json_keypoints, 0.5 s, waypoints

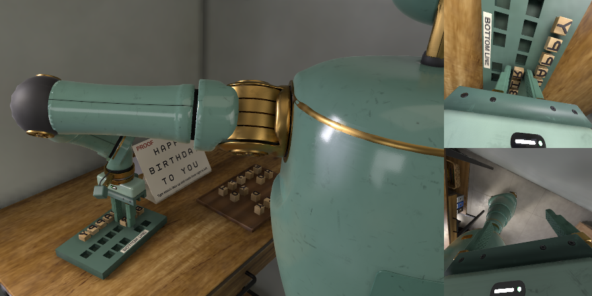R 272 -309 317, 0 0 -100, 0 -100 0, 110. L 245 533 34, 0 0 -100, 42 91 0, 30. Base. Camera -517 249 643, 89 6 -46, 8 -100 3
{"right": {"points": [271.9, -309.1, 437.0, 272.3, -244.2, 316.9, 272.0, -374.2, 317.0]}, "left": {"points": [245.1, 532.9, 154.1, 255.8, 555.4, 34.0, 234.7, 509.8, 34.1]}, "base": [0.0, 0.0, 0.000]}

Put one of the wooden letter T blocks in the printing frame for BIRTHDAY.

{"right": {"points": [272.1, -309.2, 436.8, 272.6, -244.2, 316.8, 272.2, -374.2, 316.9]}, "left": {"points": [245.5, 532.3, 171.9, 256.4, 555.1, 51.9, 235.1, 509.0, 51.9]}}
